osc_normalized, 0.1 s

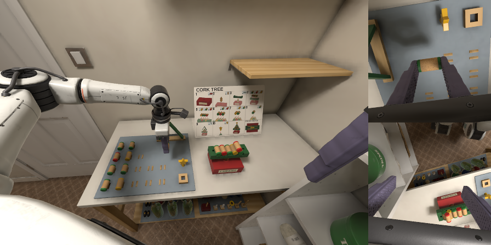R 310 -200 384, 0 0 -100, 0 100 0, 128. L 459 232 110, 0 0 -100, -91 -42 0, 43. Base. Head 20 41. Camera 149 29 569, 71 26 -66, 35 -94 0

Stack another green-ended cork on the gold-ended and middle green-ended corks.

[0.000, 0.000, 0.000, 0.000, 0.000, 0.000, -1.00, 0.038, -0.135, 0.036, 0.000, 0.000, 0.000, 0.51, 0.000, 0.000, 0.000, 0.000, 0.000]
